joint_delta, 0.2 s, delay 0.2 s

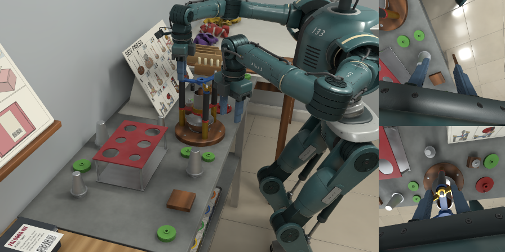R joints 96 12 -85 67 93 -98 69, 541 -41 228, 0 0 -100, -24 -97 0, 37. L joints 101 56 -90 114 99 -95 -88, 410 234 222, 0 0 -100, -57 82 0, 50. Torso joints 386. Base. Camera 598 1271 828, -5 -85 -53, -100 6 1

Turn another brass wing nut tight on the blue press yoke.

R499498503499497498620491 L500501500500500500499500
